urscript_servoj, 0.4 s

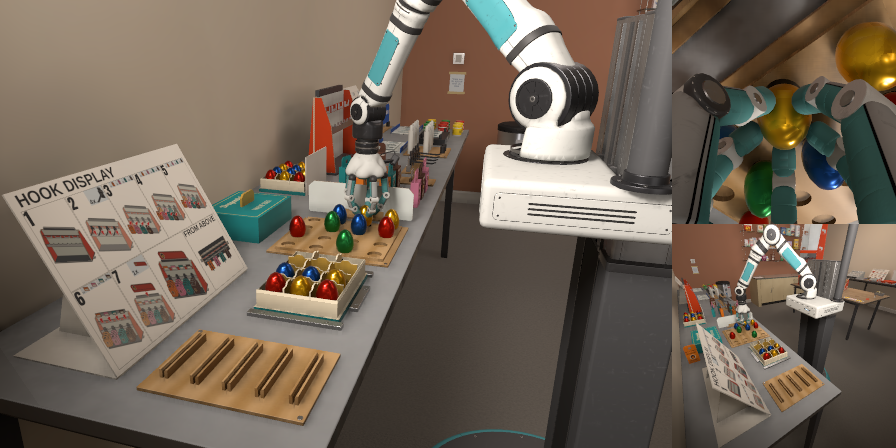R joints 36 37 113 0 30 -125, 452 -282 58, 0 0 -100, 2 100 0, 32, tips 0 -23 146, 22 -7 148, 14 20 147, -14 20 147, -22 -7 147. Torso joints 694. Base. Camera 170 1031 467, 25 -91 -32, -96 -27 1
servoj([0.6252, 0.6447, 1.9667, -0.0013, 0.5287, -2.1744])
rq_move(203)
set_thumb([0.000, -0.023, 0.146])
set_index([0.022, -0.007, 0.148])
set_middle([0.014, 0.020, 0.147])
set_ring([-0.014, 0.020, 0.147])
set_little([-0.022, -0.007, 0.147])
set_torso([0.694])
set_base([0.000, 0.000, 0.0000])

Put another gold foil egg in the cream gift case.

servoj([0.5736, 0.4992, 2.0203, -0.0013, 0.6210, -2.1229])
rq_move(232)
set_thumb([0.000, -0.013, 0.142])
set_index([0.008, -0.002, 0.140])
set_middle([0.005, 0.008, 0.140])
set_ring([-0.006, 0.009, 0.140])
set_little([-0.010, -0.003, 0.141])
